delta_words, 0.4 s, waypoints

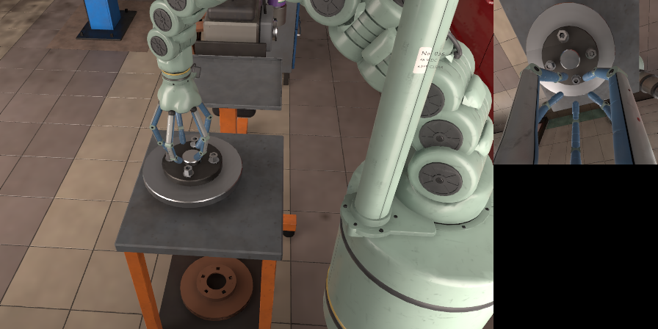R -141 706 809, 0 100 0, 28 0 -96, 56, tips 0 -36 191, 32 -10 191, 19 27 191, -19 27 191, -32 -10 191. Camera 870, 0 68 73, 100 0 0

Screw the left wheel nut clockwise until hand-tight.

R right 1 down 44 near 1 tipaway 0 close 18t500509499i490503499m494492499r507492499l510503499
